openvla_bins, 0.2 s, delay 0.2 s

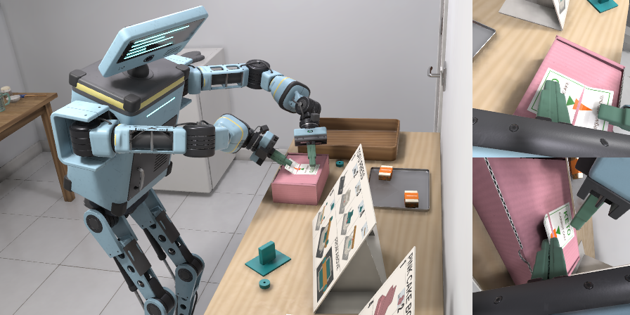R 178 21 1944, 84 54 -2, 45 -71 -54, 0. L 261 17 1919, 3 93 -37, -99 7 11, 0. Base. Camera 974, -11 -89 -43

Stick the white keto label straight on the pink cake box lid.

128 128 128 128 128 128 0 128 128 128 128 128 128 0 128 128 128
